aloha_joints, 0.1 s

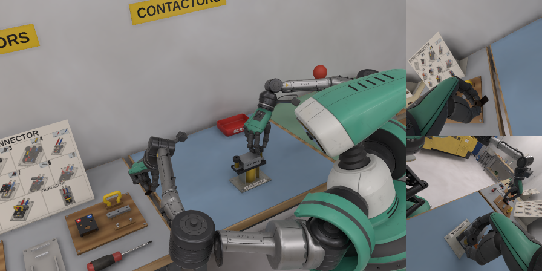R joints 139 68 -111 111 -51 68 134, 477 -184 121, 0 -1 -100, 12 99 -1, 32, tips 15 23 124, 24 70 125, 7 70 125, -10 41 63, -21 39 57. L joints 122 45 -95 88 76 -68 43, 674 179 123, 0 0 -100, -100 7 0, 8, tips 14 -35 125, 23 -58 125, 6 -56 125, -10 -43 56, -22 -42 51. Torso joints 120. Base. Camera -110 856 896, 54 -67 -51, -81 -58 -9
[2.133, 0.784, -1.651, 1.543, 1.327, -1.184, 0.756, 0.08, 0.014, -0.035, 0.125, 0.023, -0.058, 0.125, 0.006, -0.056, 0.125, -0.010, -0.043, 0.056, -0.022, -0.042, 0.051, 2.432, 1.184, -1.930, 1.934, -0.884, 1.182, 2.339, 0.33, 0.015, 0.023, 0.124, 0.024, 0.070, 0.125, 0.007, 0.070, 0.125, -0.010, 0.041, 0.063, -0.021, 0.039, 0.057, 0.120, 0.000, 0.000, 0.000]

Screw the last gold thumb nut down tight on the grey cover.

[2.134, 0.785, -1.650, 1.545, 1.327, -1.185, 0.756, 0.00, 0.017, -0.046, 0.121, 0.022, -0.052, 0.123, 0.006, -0.051, 0.123, -0.010, -0.044, 0.055, -0.021, -0.042, 0.051, 2.315, 1.018, -1.848, 1.724, -0.719, 1.460, 1.831, 0.33, 0.015, 0.023, 0.124, 0.024, 0.070, 0.125, 0.007, 0.071, 0.126, -0.010, 0.040, 0.066, -0.021, 0.039, 0.060, 0.120, 0.000, 0.000, 0.000]
